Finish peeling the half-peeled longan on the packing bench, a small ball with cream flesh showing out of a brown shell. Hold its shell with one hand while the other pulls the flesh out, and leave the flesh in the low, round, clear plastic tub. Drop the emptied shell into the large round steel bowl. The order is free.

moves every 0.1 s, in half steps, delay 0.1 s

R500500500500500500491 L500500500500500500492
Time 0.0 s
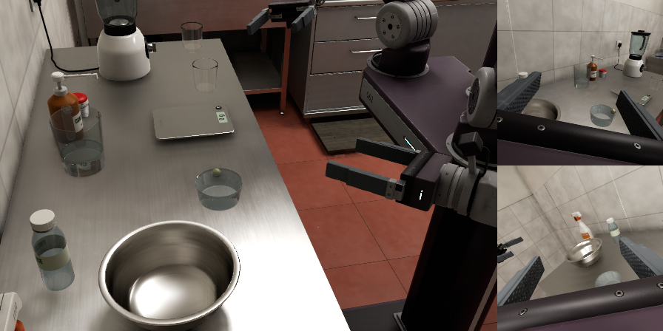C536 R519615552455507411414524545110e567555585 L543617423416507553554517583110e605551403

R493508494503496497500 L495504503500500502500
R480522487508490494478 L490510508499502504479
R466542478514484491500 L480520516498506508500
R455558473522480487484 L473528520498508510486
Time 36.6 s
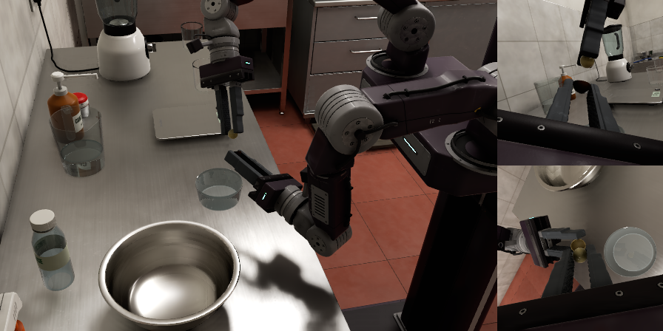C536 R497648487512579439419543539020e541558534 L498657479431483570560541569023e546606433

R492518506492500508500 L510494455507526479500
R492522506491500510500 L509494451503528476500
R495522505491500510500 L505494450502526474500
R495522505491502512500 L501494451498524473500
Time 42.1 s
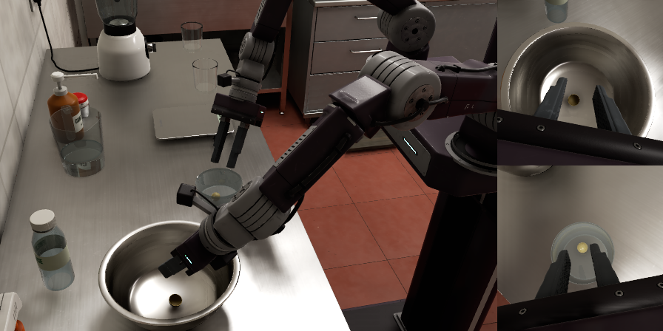C536 R492672495474583451412500547030e541559533 L475664409449578536558500582040e558580415

R509468516 L517464490
R504488507 L509484496
hold
hold
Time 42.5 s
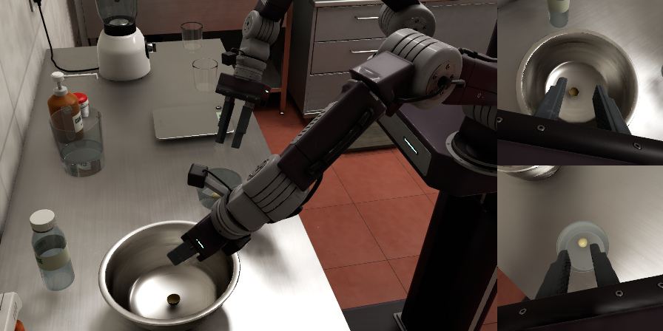C536 R494664498474583451412500547030e546553536 L479655407449578536558500581040e562574414

hold
hold
hold
hold
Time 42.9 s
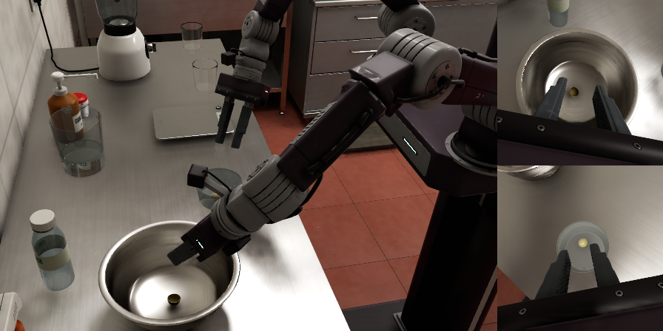C536 R494664498475583451412501547030e546553536 L480656407450578536558500581040e562574414

hold
hold
hold
hold
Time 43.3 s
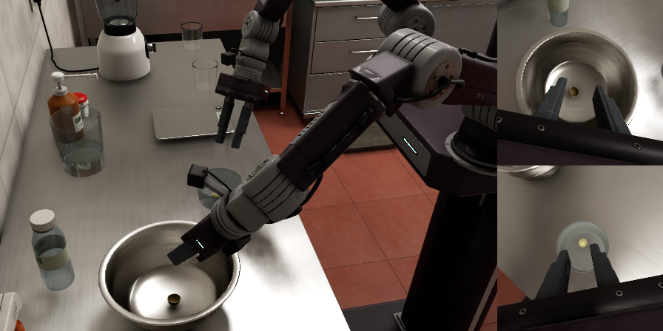C536 R494664498475583451412501547030e546553536 L480656407450578536558500581040e562574414

hold
hold
hold
hold
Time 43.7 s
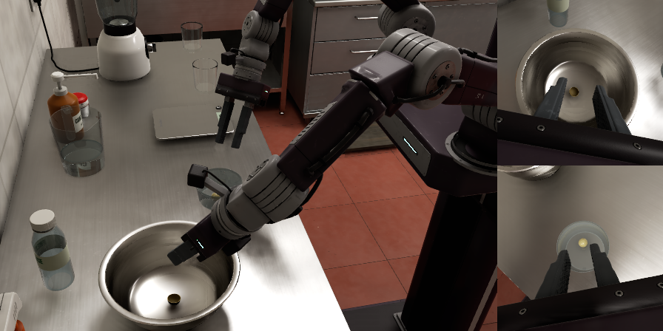C536 R494664498475583451412501547030e546553536 L480656407450578536558500581040e562574414

done
